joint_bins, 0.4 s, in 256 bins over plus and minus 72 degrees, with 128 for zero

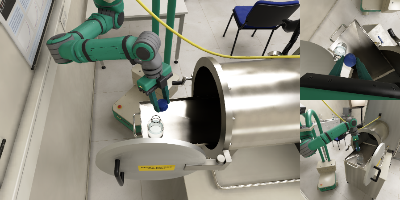R joints -16 104 -71 91 -80 94 -151, 347 572 164, -2 25 -97, -99 12 5, 45. Camera 740 832 861, -45 -37 -82, -63 78 0

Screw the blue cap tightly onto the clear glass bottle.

128 127 128 125 125 125 125 71
